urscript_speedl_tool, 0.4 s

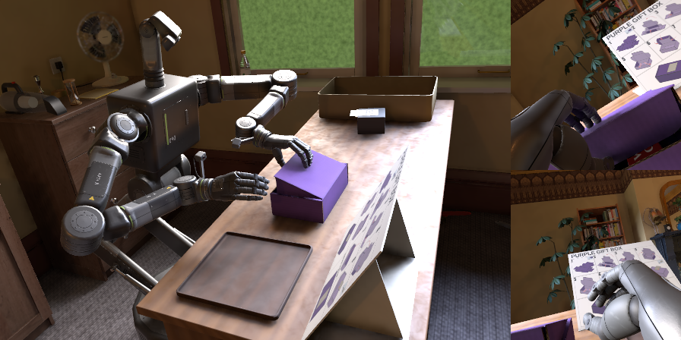R -42 529 1003, 93 33 15, 33 -62 -71, 16, tips 15 31 124, 21 63 125, 4 62 125, -13 63 122, -27 65 109. L 69 563 1156, 46 81 -38, -72 58 38, 49, tips 15 -13 125, 21 -76 125, 4 -77 125, -12 -76 121, -27 -73 109. Base. Camera 1446, -5 43 90, 99 12 0

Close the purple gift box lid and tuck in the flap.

speedl(in_tool([0.003, -0.002, 0.002, 0.00, 0.00, 0.00]), a=5) # right
rq_move(213) # right
set_thumb([0.000, 0.000, 0.000]) # right
set_index([0.000, 0.000, 0.000]) # right
set_middle([0.000, 0.000, 0.000]) # right
set_ring([0.000, 0.000, 0.000]) # right
set_little([0.000, 0.000, 0.000]) # right
speedl(in_tool([0.000, 0.000, 0.000, 0.00, 0.00, 0.00]), a=5) # left
rq_move(164) # left
set_thumb([-0.001, -0.006, 0.000]) # left
set_index([-0.001, 0.003, 0.000]) # left
set_middle([0.000, 0.000, 0.000]) # left
set_ring([0.000, 0.000, 0.000]) # left
set_little([0.000, 0.000, 0.000]) # left
set_base([0.000, 0.000, 0.000])
